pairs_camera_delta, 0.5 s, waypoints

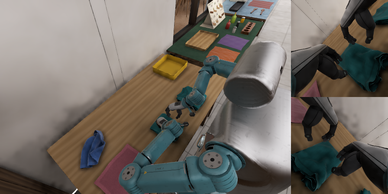R 183 127 977, 2 71 70, -93 -24 26, 36, tips 15 22 124, 21 73 125, 4 73 126. L 113 197 922, 13 61 79, 55 62 -56, 36, tips 15 -21 124, 21 -73 125, 4 -72 125. Base. Camera 1719, -7 -66 -75

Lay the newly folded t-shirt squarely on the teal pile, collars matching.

R: position x=-66 y=-14 z=+61 rotation rx=-1.2 ry=+2.8 rz=-1.6 grip=-1 thumb thumb_x=+0 thumb_y=+1 thumb_z=+0 index index_x=+0 index_y=-1 index_z=+0 middle middle_x=+0 middle_y=-1 middle_z=+0 | L: position x=-63 y=-16 z=+63 rotation rx=-2.8 ry=+1.0 rz=-1.6 grip=-1 thumb thumb_x=+0 thumb_y=-1 thumb_z=+0 index index_x=+0 index_y=+1 index_z=+0 middle middle_x=+0 middle_y=+1 middle_z=+0
